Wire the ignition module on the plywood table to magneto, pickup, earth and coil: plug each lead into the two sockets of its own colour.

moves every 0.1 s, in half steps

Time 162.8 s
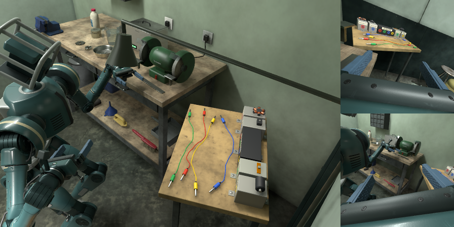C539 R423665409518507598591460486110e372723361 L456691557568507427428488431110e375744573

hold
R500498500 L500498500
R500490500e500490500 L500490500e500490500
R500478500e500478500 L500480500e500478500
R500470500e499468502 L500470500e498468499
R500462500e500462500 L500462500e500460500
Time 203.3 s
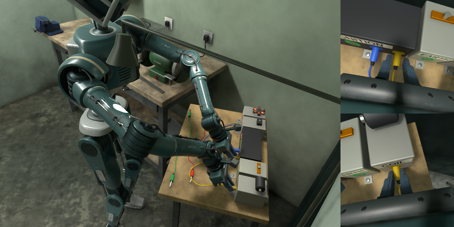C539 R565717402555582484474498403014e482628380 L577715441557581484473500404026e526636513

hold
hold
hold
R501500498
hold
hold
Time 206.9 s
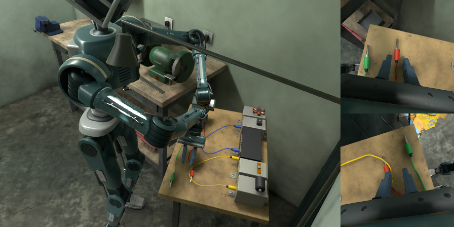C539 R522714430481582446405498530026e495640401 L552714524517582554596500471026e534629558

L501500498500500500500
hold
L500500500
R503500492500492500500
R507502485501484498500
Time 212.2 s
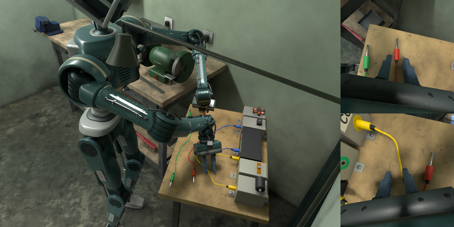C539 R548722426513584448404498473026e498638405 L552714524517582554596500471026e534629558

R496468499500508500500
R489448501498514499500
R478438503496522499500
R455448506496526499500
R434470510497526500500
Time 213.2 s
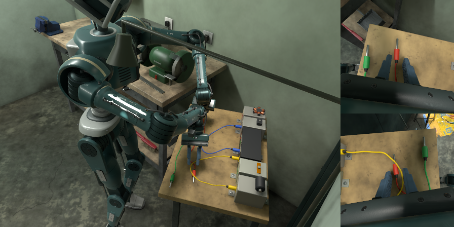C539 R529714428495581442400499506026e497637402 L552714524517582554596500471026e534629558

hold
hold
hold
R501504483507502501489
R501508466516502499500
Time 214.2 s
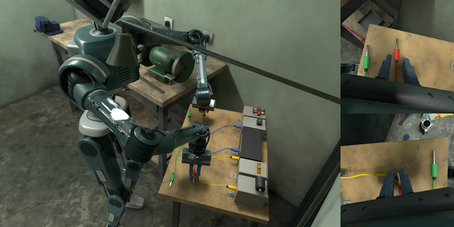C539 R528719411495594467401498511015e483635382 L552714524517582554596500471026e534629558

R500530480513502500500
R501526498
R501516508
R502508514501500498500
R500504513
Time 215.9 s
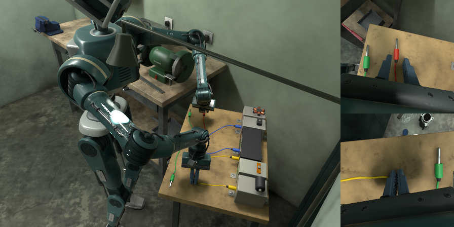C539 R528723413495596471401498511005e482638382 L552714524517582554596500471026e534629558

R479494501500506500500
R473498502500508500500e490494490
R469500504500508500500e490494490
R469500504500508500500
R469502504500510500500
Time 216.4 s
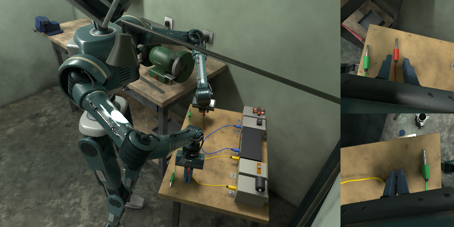C539 R521722414493595471402498518005e479637379 L552714524517582554596500471026e534629558

R472504504500508500500
R480506503500506500500
R488506503500504500521
hold
hold
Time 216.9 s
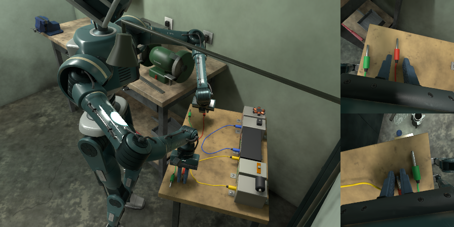C539 R516724414492596471403499523018e477638378 L552714524517582554596500471026e534629558

hold
hold
hold
R500492500
R500478500496498502500
R499460504490494503500
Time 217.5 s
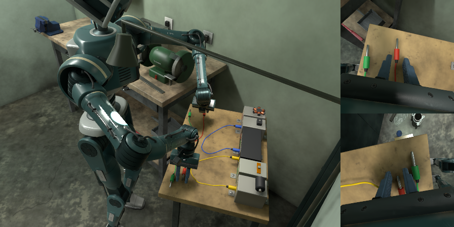C539 R516721414491595470403498522026e477637378 L552714524517582554596500471026e534629558

R501440511484492505500
R506436528479490504500
R511452549476490504500
R512480563476490504500e565498570
R512508563476490504500e562510580
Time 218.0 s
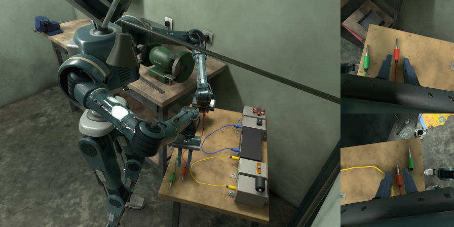C539 R518709424492588452401498514026e489633388 L552714524517582554596500471026e534629558

R509526547480492503500
R505530526487494500500
R502522507494496501500
R500512500
R500504500500500500500
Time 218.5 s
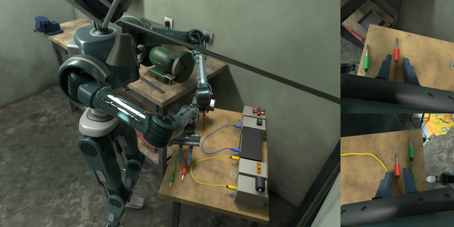C539 R520714430493582443400498509026e495638399 L552714524517582554596500471026e534629558

hold
hold
R500506500500504500495 L502506504500496500500
R501514498500508500500 L502516507500490500500
R499524494500514500500 L504526511500484500500
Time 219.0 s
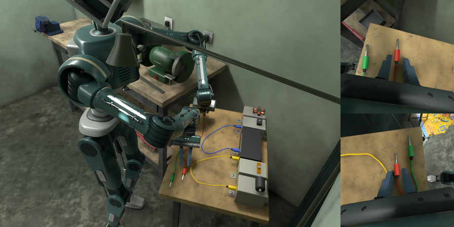C539 R520716430491582443401498513021e495639400 L552716525514582555597500476026e534630558

R499530489500516500500 L505532514500480500500
R498532486500512500500 L503532515500484500500
R498528486500508500500 L502528514500492500500
R496520492 L501518508500496500500
R498510496 L500510503
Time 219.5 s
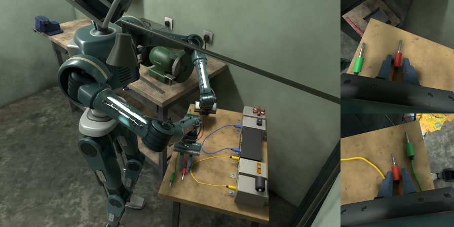C539 R519723427486582444402498522021e494643400 L553723529508582556599500486026e533635558

R501504498 L500504500
hold
hold
R501504498500500500479 L500504500500500500474
hold
hold
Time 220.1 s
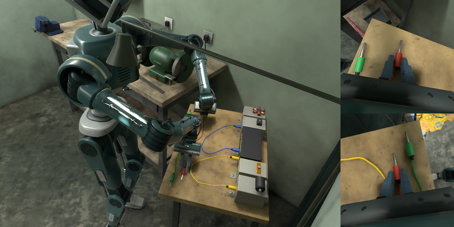C539 R519723427486582444402498522014e494643400 L552723529508582556599500486015e533636558

hold
hold
hold
R500500500 L504500501
R500492500500498500500 L504492501498502499500
R499478504500492500500 L506476499500510500500
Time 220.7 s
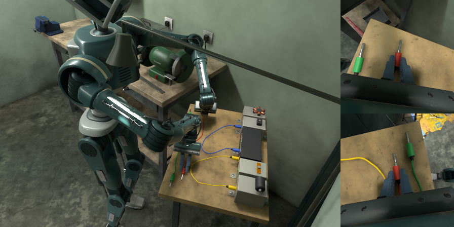C539 R519722427487582444402498520013e494643400 L553722529509582556599500485013e533635559

R497466513500482500500 L507458498500518500500e504464511
R497466533500474500500 L512450497500526500500
R498476554500468500500 L519450495500532500500
R507480569500464500500 L526460492500536500500
R518482575500462500500 L529476492500538500500
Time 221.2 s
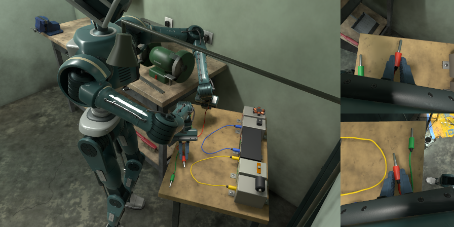C539 R520715440503582442400498493013e497639404 L558710527524583551591499458013e534626562

R533484571500462500500e527484554 L529488492500538500500
R551486562500462500500e524480551 L529496492500538500500
R561488555502462501500e519482545 L530500490500538500500
R568492550503462500500e515484542 L530500490500538500500
R572494548501462498500 L529500492500538500500
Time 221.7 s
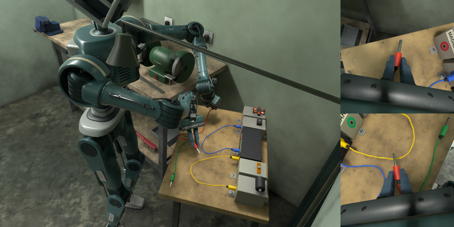C539 R535712456522582448409498458013e503635418 L566709525540583539570500428013e534622565

R572494548501462498500 L529500492500538500500
R570496547501462498500 L527500491500538500500
R571496545501462498500 L529500489498538499500e493498522
R571496545500462500500 L530500490498538499500
R572496548500462500500 L531500493500538500500
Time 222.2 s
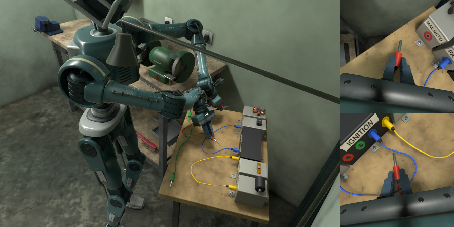C539 R555711468539582459429498429013e505633428 L574709522552583522540500408013e532621570

R572496548500462500500 L529498492500538500500
R570496547503462500500 L529500492500538500500
R567500541503462500500 L529500489500538500500
R557508534500462500500 L530500490500538500500
R543516523500464500500e497506513 L529504492500538500500e489522534
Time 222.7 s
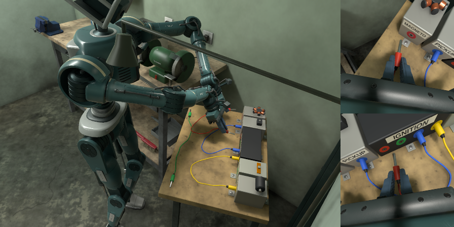C539 R572711480550583475458498409013e506634436 L582709520556583503505500400013e531619575

R528524509501466498500e498506496 L525508494498538499500e488524531
R517526501501474498500 L521518496498536499500e491518518
R508522499502484501500 L518526493500534500500e494520511
R504514498 L512526497500526500500e493522512
R501506498500498500500 L508520499500516500500
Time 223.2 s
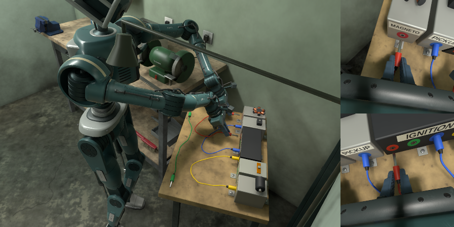C539 R576716480553583485474499403013e505637435 L587715519555583486476500403013e528625580

L506508499
L500504497500502500500
L498502499
hold
hold
R507500498500498500500 L506500499
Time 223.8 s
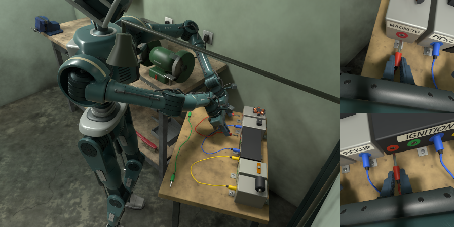C539 R576716480554583485475499403013e505637435 L587716519554583485474500403013e528626580

R512498494500496500500 L512500497
R514500495 L515500497
R514500495 L512500497
R511500499 L512500497
R510500497 L512498497
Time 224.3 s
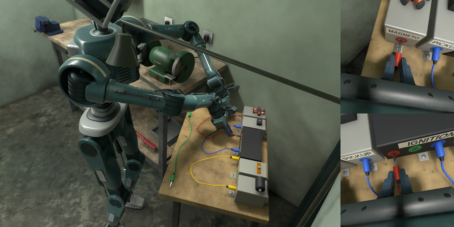C539 R579716479554583486476498403013e505637436 L591716518554583485474500403013e529626578

R507500498
R503500500
hold
hold
R510500497 L510500497
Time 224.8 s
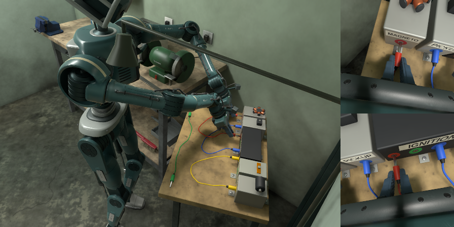C539 R580716478554583486476498403013e505638436 L592715518554583485474500403013e529626577

R522500492 L523500493
R536500483498500496500 L537498491499498494500
R548498471496502492500 L551494489497500490500
R546498473 L554492489497500490500
R544498473 L557492488
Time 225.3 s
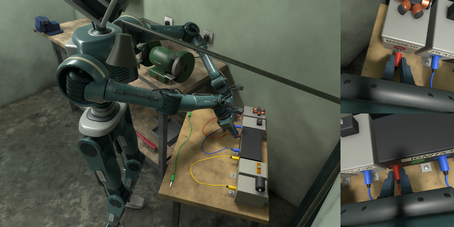C539 R587716477555583486477499403013e504640441 L595716517554583485474499403013e530627574

R541498473495504494500 L563492488
R542498472 L567490486
R543498470 L557492488
hold
hold
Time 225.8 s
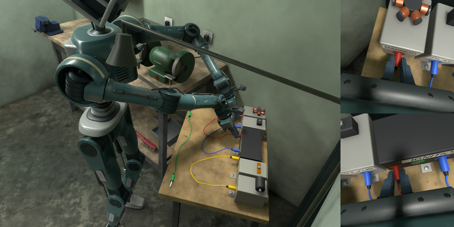C539 R587716477554583485476498403013e503641444 L598716516554583486474500403013e531627571

R536498473 L536494493497500490500
R530498478498500493500 L524496496498500493500
R522498484500500497500 L510498497500500497500
R513498490 L501500498500500500500
R506500495500500500500 L498500499
